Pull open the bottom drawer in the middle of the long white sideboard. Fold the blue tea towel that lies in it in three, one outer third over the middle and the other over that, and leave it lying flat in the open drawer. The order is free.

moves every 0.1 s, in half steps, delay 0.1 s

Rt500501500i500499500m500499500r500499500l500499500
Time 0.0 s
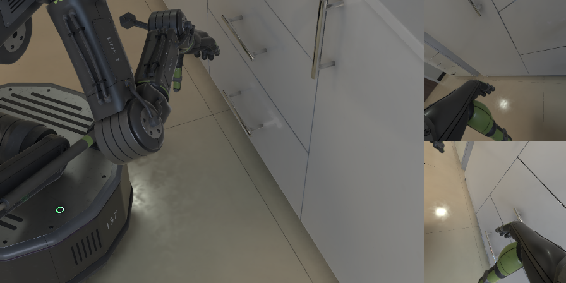C547 R482757542500600499540501592096t515488623i521606624m504606625r487607622l472604602e464702445 L426743589501600500459500409096t515512623i521394624m504394625r487393622l472396602e344726563

R505506506502506498500t500512501i500488501m500488500r500488500l500491505
R509520513505516493500t500511501i500487501l500492504
R514532519507524489500t500515501i500487501m500488500r500489500
R516536523509530485500t500513500i500488500m500488500r500489500l501490504 L498500502
R518538524509532485500t500513500i500489500m500488500r500488500l500488502
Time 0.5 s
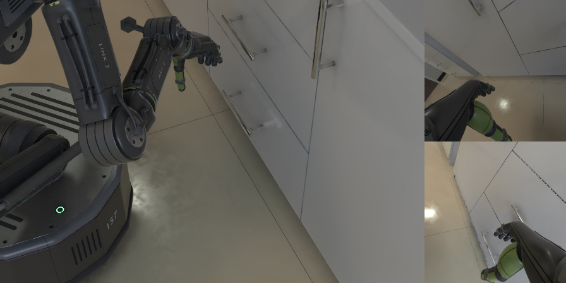C547 R486763545507600504554493584071t515504625i521589626m504591625r488592622l473592608e451711450 L426743589501600500459501409096t515512623i521394624m504394625r487393622l472396602e344726563

R519540526509532485500t500505500i500491500m500489500r500489500l500494501
R521540526509532485500t500505500m500495500r500495500l500497500e427540553
R521542528509532485500i500499500m500499500r500497500l500499500e451532551
R525544532509530485500t501512499i500495499m500498499e467528554
R529544533509530485500t500502500i500498500m500498500l500498500e476528559
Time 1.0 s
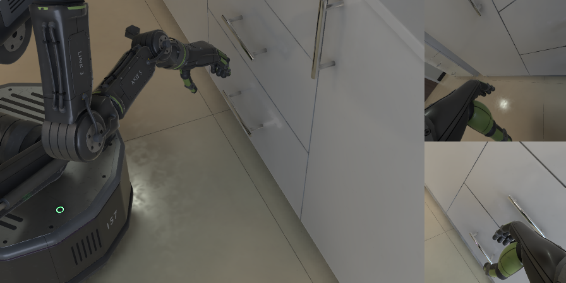C547 R493776554523597507575477562048t515517624i521578625m504581625r488581622l473583610e435722464 L426743589501600500460500409096t515512623i521394624m504394625r487393622l472396602e344726563

R534544535509532485500t500508499i500495499m500496499e484526564
R536548537511532485500t499495500i500503500m500500501e495524569
R536544535509528485500i500503500m500501500e503520566
R531538529507524487500e510516559
R520524520505518491500e512508541
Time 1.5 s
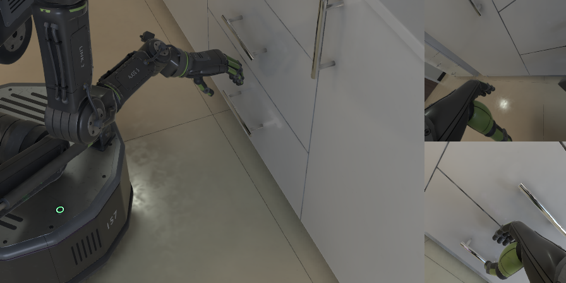C547 R502788562537593507584464539052t515514624i521580625m504580625r488581622l473583609e434728481 L426743589501600500460501409096t515512623i521394624m504394625r487393622l472396602e344726563

R509508509
R502500502
hold
hold
R500504500e500506500 L500504502e500506500
R500518500e500520500 L500518502e500520500
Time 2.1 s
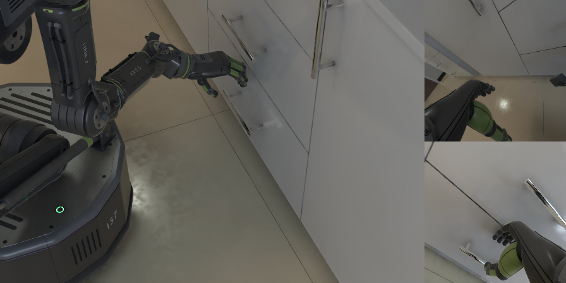C547 R502788563538592507585463538052t514513624i521580625m504581625r488581622l473583609e435728484 L426744589501600500459501409096t515512623i521394624m504394625r487393622l472396602e344726563

R500534500e500534500 L500534500e500534500
R500542502e500542502 L500544500e498542500
R500540502e500542500 L500542502e500542500
R500532500e498538498 L500532502e502538500
R498516500e498522498 L500516500e502522502
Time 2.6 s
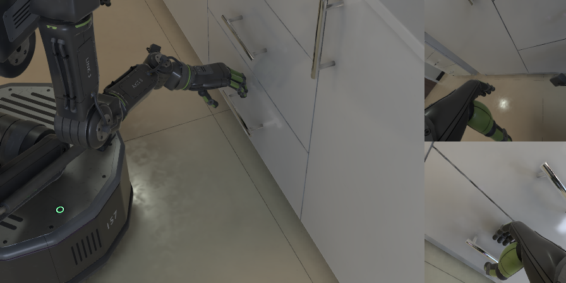C547 R502799562538592507585463538052t514513624i521580625m504581625r488581622l473583609e435738484 L426754589501600500460500409096t515512623i521394624m504394625r487393622l472396602e344736563

hold
hold
hold
hold
R502516502e516500502
R502534504e531500505
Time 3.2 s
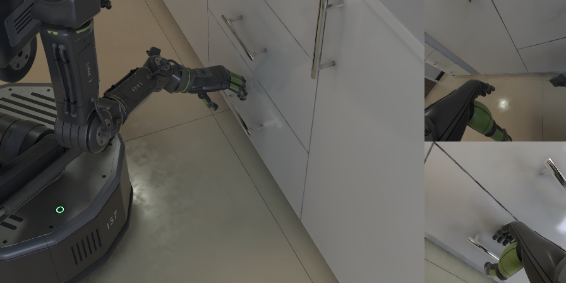C547 R502800563538592507585463538052t514513624i521580625m504581625r488581622l473583609e436739484 L426754589501600500459501409096t515512623i521394624m504394625r487393622l472396602e344737563

R504544504e537500510
R505546506e537500512
R505542506e538500514
R502536504e532500515
R502520502500500500500e519498510
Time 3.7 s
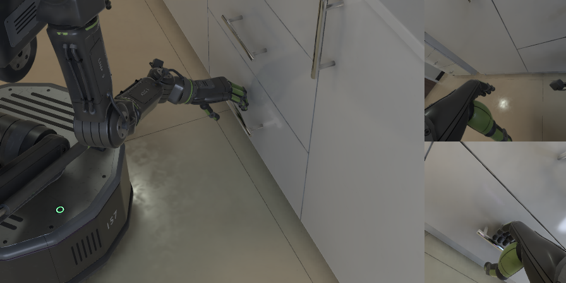C547 R503812563538592507585463538052t514513624i521580625m504581625r488581622l473583609e446739487 L426754589501600500460500409096t515512623i521394624m504394625r487393622l472396602e344737563

hold
hold
R498500500500500500500
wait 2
R487498495e505498491
R473496491e508498481
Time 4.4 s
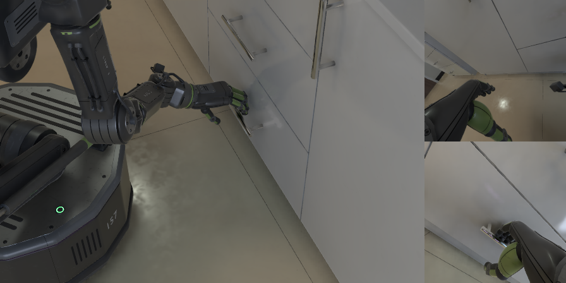C547 R503813563538592507585462537052t514513624i521580625m504581625r488581622l473583609e447739487 L426754589501600500459500409096t515512623i521394624m504394625r487393622l472396602e344737563

R456496480498500502500e493498471
R437498472497500506500e488496465
R416498464497500508500i500496500m500498500r500495499l500498500e484492457
R408498461497502506500i500495500r500494499l500497500e472492457
R410498461497502506500m500498500e474494460
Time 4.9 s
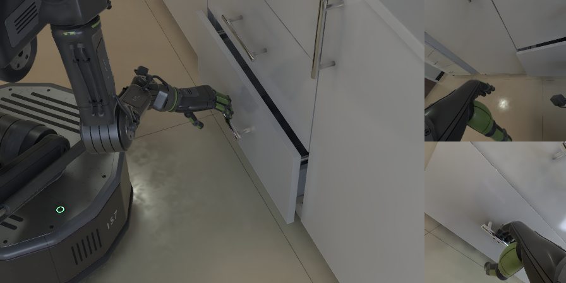C547 R486812556533594505586467538053t514513624i521582625m504581625r488583622l473584609e444737478 L426754589501600500459501409096t515512623i521394624m504394625r487393622l472396602e344737563

R414500462497500506500i500496500m500499500r500495499l500498500e482492464
R428500467498500504500r500495499e483492472
R443500473
R456498482i499498500
R467492487e495496488
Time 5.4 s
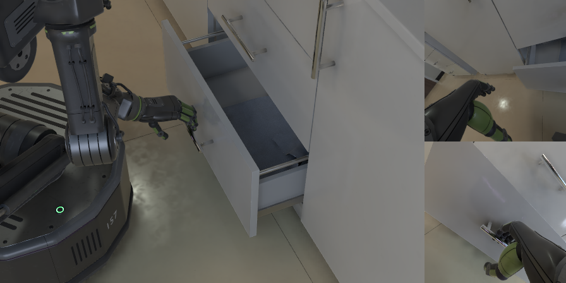C547 R469812548531595504587470539051t514513624i521579625m504580625r488580621l473582609e439736471 L426754589501600500459501409096t515512623i521394624m504394625r487393622l472396602e344737563

R481474492i499499500e506494483
R496454496
R504434496500498502500i500501500r499498500l500501500
R510420495502496504500i501502500r500502501
R511408493505496506500r500503501
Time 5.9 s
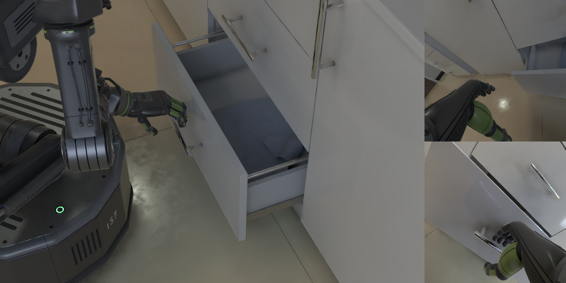C547 R467801547529595505587471539051t515513624i520578626m504580625r487578621l473582609e441732464 L426754589501600500459500409096t515512623i521394624m504394625r487393622l472396602e344737563

R511402491505494506500e528474457
R511398491505494506500e534472460
R511402491504494504500e531474467
R509418493502494504500
R508440495502496504500
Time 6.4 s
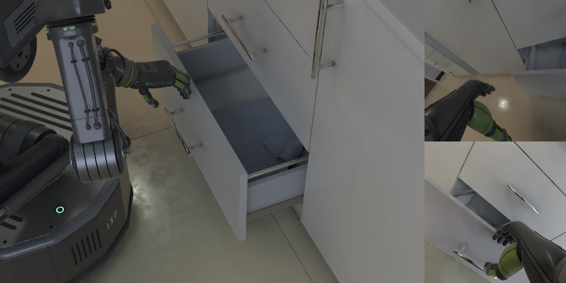C547 R469775545524596510587474543052t515513624i521580626m504580625r487581622l473583609e448726454 L426754589501600500459501409096t515512623i521394624m504394625r487393622l472396602e344737563

R504466500
hold
hold
hold
hold
hold
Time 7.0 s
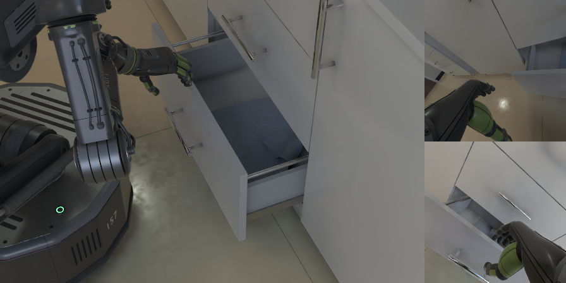C547 R470769545523597511586474543052t515513624i521580626m504580625r487581622l473583609e449725453 L426754589501600500459501409096t515512623i521394624m504394625r487393622l472396602e344737563

R500498502
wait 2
R526500503498492502500
R553502505495484507500
R569510505493478509500e592462493
R567522503495480509500e588456495
R546540501497486506500e548474499
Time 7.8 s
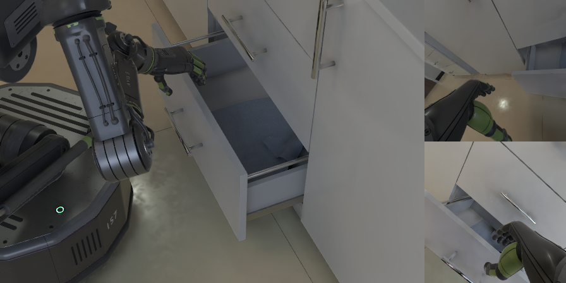C547 R481771545517598511582480554052t515513624i521580626m504580625r487581622l473583609e466718452 L426755589501600500460500409096t515512623i521394624m504394625r487393622l472396602e344737563

R516552498e504498502
R485546491
R464530485
R452516479
R443504475
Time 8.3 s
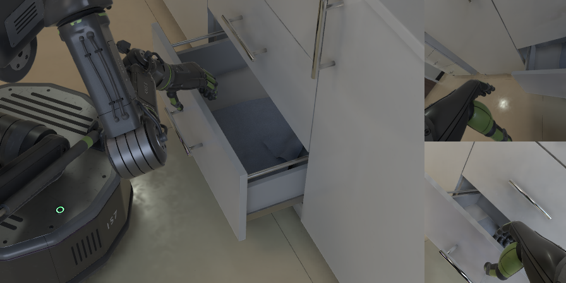C547 R480781543515598511580482557056t515513624i521586626m504583626r487581622l473583609e461719450 L426754589501600500459501409096t515512623i521394624m504394625r487393622l472396602e344737563

R431502473i500494500
R431502471i500491499
R435502472i500492499m500497499e460494478
R439502474i500492500e464492479
R447500477i500492500m500498500e468492483
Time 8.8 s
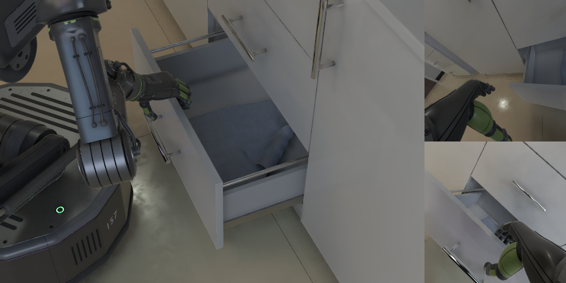C547 R463782536515598511580482558054t515513624i521583625m504580625r487581622l473583609e450717444 L426755589501600500460500409096t515512623i521394624m504394625r487393622l472396602e344737563

R458500482i500492500m500498500e475492486
R466500485m500499500
R473500487m500501500
R481500492i499493499
hold
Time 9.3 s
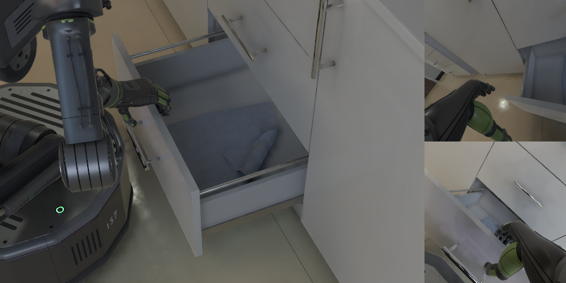C547 R455782532514598511580482558052t514513624i521580625m504580625r487581622l473583609e445716441 L426754589501600500459501409096t515512623i521394624m504394625r487393622l472396602e344737563

Ri499494500
hold
R502496500t500496500i500499500m500504500r500504500l500504500
R506474499498498500500i500501500
R518450502498492500500
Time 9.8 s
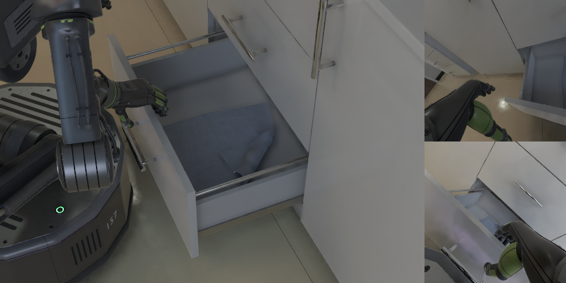C547 R455780532514598510579483558055t514511624i521579625m504583625r487584622l473586609e445715441 L426754589501600500459500409096t515512623i521394624m504394625r487393622l472396602e344737563

R543442510498484500500i500503500e572472493
R568446517498480500500i500504500e607462501
R587464526498476502500i500504500
R597482529498476502500
R603496528496476502500
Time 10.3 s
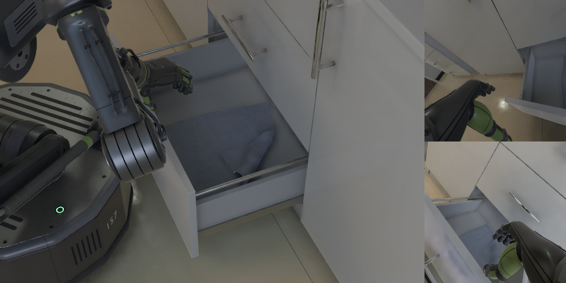C547 R474769537511599511568485572060t514509624i521584625m504584625r487585622l473587609e472704442 L426754589501600500459501409096t515512623i521394624m504394625r487393622l472396602e344737563

R599508526496474502500
R589534521494474503500e584446540
R574562513492474505500e560470540
R552584501490476505500e532500535
R534592495490480505500e511524531
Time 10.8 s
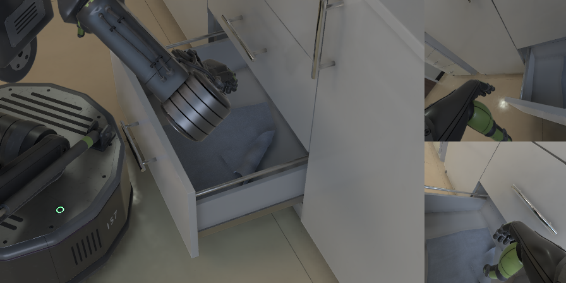C547 R497784540504600506547493588060t514509624i521584625m504584625r487585622l473587609e491694452 L426754589501600500460500409096t515512623i521394624m504394625r487393622l472396602e344737563

R520582494492484505500e503530526
R512562495494488503500e500524522
R504532498
R500510500
hold
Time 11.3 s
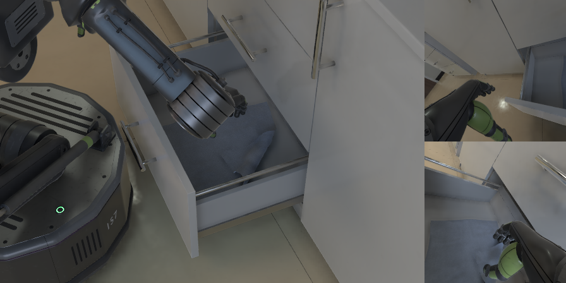C547 R499795539502600503541497591060t514509624i521584625m504584625r487585622l473587609e492699457 L426754589501600500459501409096t515512623i521394624m504394625r487393622l472396602e344737563

R500498500
hold
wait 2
R502518518500502502500t501495500i500505500m500506500r500505500l500503500
R503540534498504502500
R505556548498508502500
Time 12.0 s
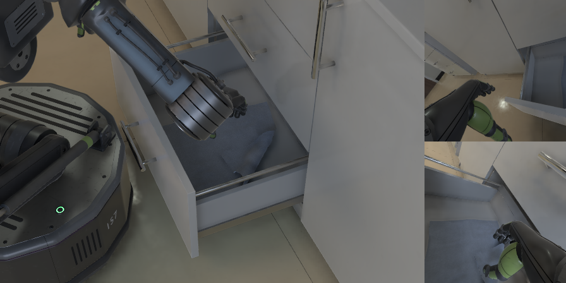C547 R499801543501600502543498590068t515505624i521588625m504589625r487589622l473590609e491704460 L426754589501600500460500409096t515512623i521394624m504394625r487393622l472396602e344737563

R505562554498508500500m500501500l500502499
R506566556498508500500
R506566556498508500500
R505562554498508500500l500499501
R505558550498508500500
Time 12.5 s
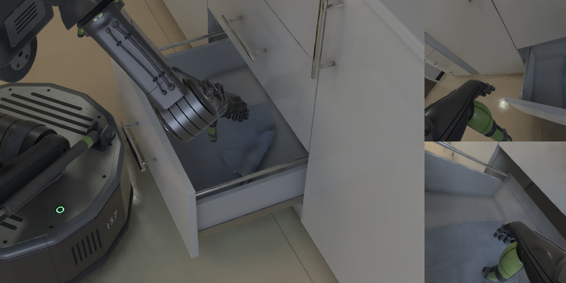C547 R501817556500600501550499587070t515504624i521589625m504589625r487590622l473591608e483721477 L426754589501600500460501409096t515512623i521394624m504394625r487393622l472396602e344737563

R503546532
R501532514500502500500l500501500
R500516504
hold
hold
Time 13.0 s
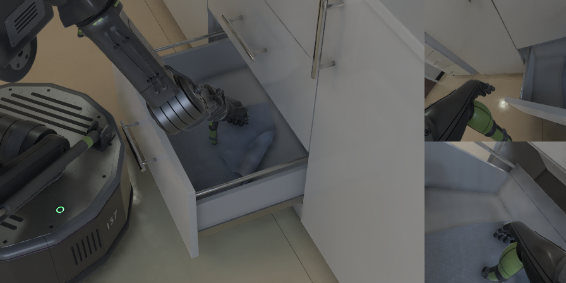C547 R501825561500600500552500586070t515504624i521589625m504589625r487590622l473591609e479726485 L426754589501600500459500409096t515512623i521394624m504394625r487393622l472396602e344737563

hold
hold
hold
hold
R502498498
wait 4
R500502500
R500504500
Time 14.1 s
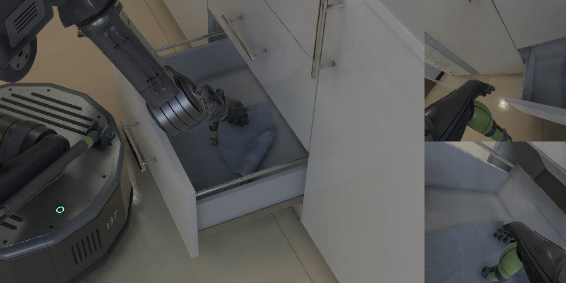C547 R502825560500600500552500586070t515504624i521589625m504589625r487590622l473591609e479726485 L426754589501600500459500409096t515512623i521394624m504394625r487393622l472396602e344737563

R500504502
R498504500
R498504500
Rt500502501m500501501
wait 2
R494506501500498500500t500503500
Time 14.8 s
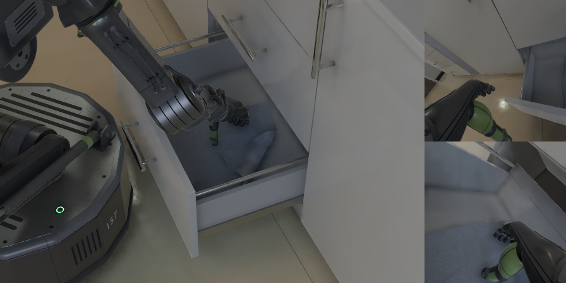C547 R502825561500600500552500586071t515503625i521589625m504588625r487590622l473591609e479726485 L426754589501600500459501409096t515512623i521394624m504394625r487393622l472396602e344737563

R485506508498492500500t500503500m500502500
R477506512498488500500
R473504513500488500500
R477504510500490500500t502502500
Rm501501501
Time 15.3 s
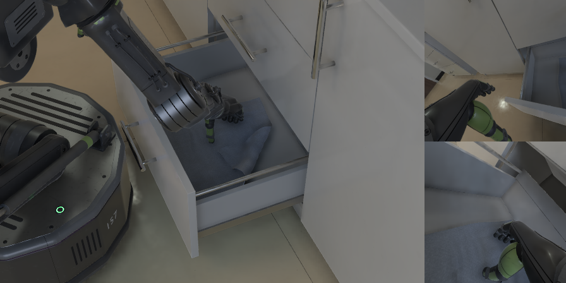C547 R497825563500600500544500590070t513505624i521589625m504590625r487590622l473591609e479726487 L426754589501600500460501409096t515512623i521394624m504394625r487393622l472396602e344737563

hold
hold
R497478494t501505500i500496500m501497500r500497500l500497501
R499454486500494500500t501513500i500488500m500488500r500488500l500488501
R505454473500482500500t500512500i500488500
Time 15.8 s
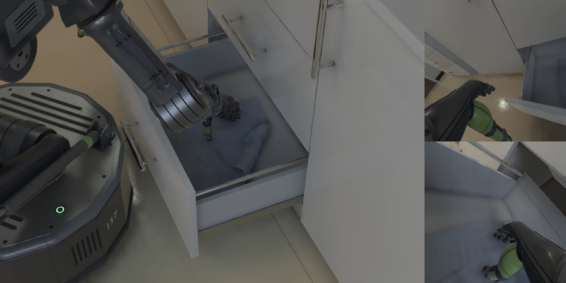C547 R497819562501600500541500591055t515513624i521582625m504583626r487583622l473583610e482723483 L426754589501600500459500409096t515512623i521394624m504394625r487393622l472396602e344737563

R504472459500470498500t500511500i500489500m499488500r500488500l499491499
R504486455500464498500i500497500m500499500r500495500l499497499
R502494456500462498500t501520496i500490498m500495499r500496500l500497500
R506496455500462498500t500501500i500498500m500498500l500498500
R506498455500462498500t501512498i500491499m500493499
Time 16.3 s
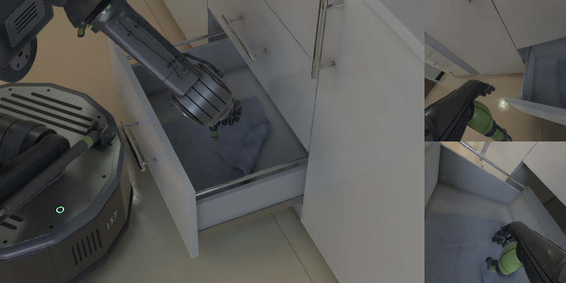C547 R498816550503600501508499600030t516527623i521571625m504574625r487574622l473576609e493712478 L426754589501600500459500409096t515512623i521394624m504394625r487393622l472396602e344737563

R506498455500462496500t499491502i500503501m500499500
R504498455500462496500
R504498459500466498500
R503498468500472500500
R500498480500484500500
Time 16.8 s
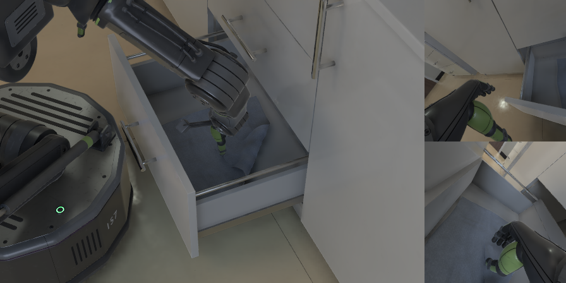C547 R500816540504600502478499598038t515521625i521573625m504574625r487574622l473576609e499704479 L426754589501600500459500409096t515512623i521394624m504394625r487393622l472396602e344737563

hold
hold
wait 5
R500500502
hold
hold
